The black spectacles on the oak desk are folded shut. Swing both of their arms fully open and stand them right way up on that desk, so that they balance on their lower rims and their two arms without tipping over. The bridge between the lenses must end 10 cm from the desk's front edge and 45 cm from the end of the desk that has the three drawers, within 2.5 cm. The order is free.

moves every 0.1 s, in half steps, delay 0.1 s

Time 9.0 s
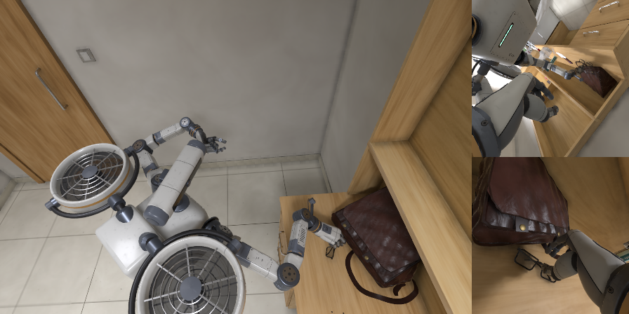C550 R580796363525596485589471466023t515528624i523565625m506566625r491540566l479539560e518750316 L460726456598491481514461591007t515469624i515439625m506456574r490460566l478461560e356735466

R506528494
R504522496
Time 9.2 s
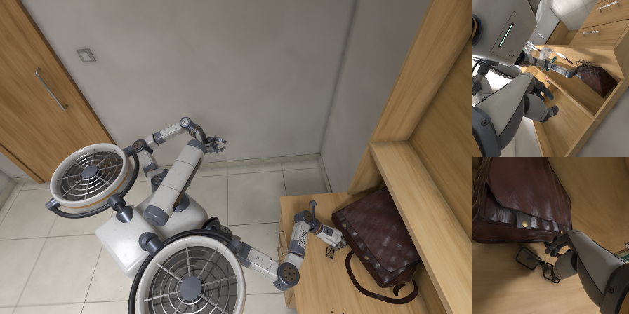C550 R581799362525596484589471466023t515528624i523565625m506566625r491540566l479539560e518751316 L460726456598491481514461591007t515469624i515439625m506456574r490460566l478461560e356735466

R504514498
R502510498
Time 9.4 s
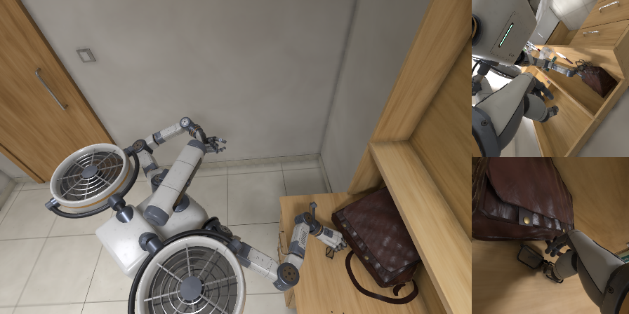C550 R581802361525596485589471466023t515528624i523565625m506566625r491540566l479539560e518752316 L460726456598491481514461591007t515469624i515439625m506456574r490460566l478461560e356735466

hold
hold
